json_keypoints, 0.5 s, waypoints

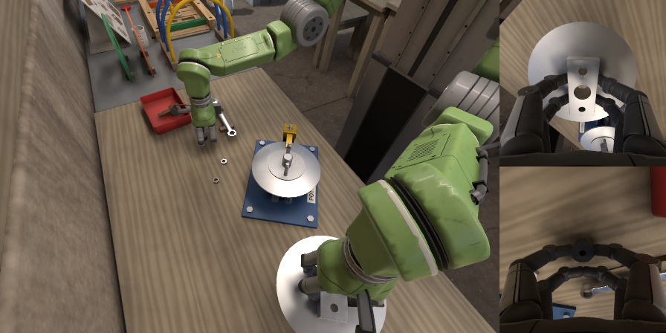R 479 -231 816, 0 0 -100, -36 -93 0, 22, tips 19 -19 131, 18 19 131, -18 6 129, -18 -6 130. L 476 314 975, 0 0 -100, 78 -63 0, 35, tips 19 25 146, 18 -26 146, -18 -26 146, -18 25 146. Base. Camera 635 324 1416, -29 -52 -80, -87 49 0
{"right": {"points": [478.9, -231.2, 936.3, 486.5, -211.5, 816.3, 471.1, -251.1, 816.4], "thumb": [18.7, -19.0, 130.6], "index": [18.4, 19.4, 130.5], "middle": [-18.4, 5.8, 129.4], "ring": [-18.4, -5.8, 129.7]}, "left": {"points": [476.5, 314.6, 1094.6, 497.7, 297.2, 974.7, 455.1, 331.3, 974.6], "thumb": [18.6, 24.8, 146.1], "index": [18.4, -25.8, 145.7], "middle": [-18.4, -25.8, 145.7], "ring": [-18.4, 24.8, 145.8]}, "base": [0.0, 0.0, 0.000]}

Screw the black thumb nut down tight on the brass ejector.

{"right": {"points": [375.9, -153.4, 1038.1, 372.7, -139.5, 918.1, 378.8, -166.6, 918.1], "thumb": [18.6, -9.5, 125.8], "index": [18.4, 4.3, 123.4], "middle": [-18.4, -4.5, 122.9], "ring": [-18.4, 5.1, 123.1]}, "left": {"points": [476.3, 314.3, 1097.2, 491.8, 301.5, 977.2, 460.7, 326.5, 977.2], "thumb": [18.6, -12.2, 128.0], "index": [17.4, 26.3, 110.6], "middle": [-17.4, 26.1, 110.8], "ring": [-17.4, -26.3, 111.8]}, "base": [-0.1, 0.0, 0.000]}
